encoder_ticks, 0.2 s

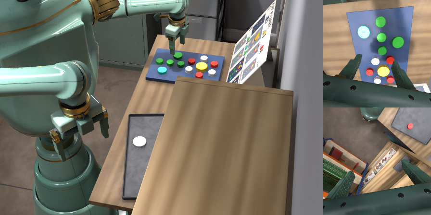R joints 123 20 -108 82 -95 106 -157, 482 -93 478, 0 0 -100, 0 100 0, 110. L joints -48 17 71 103 90 -114 4, -33 609 139, 0 1 -100, -36 93 1, 70. Torso joints 457. Base. Camera 1225 -389 1348, -58 42 -70, 61 79 -3
3445,2273,820,2979,969,3259,264,110,1497,2243,2851,3223,3069,754,2096,70,457,0,0,2048

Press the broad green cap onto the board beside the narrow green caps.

3445,2273,820,2979,969,3259,264,110,1489,2241,2815,3312,3096,719,2205,70,457,0,0,2048
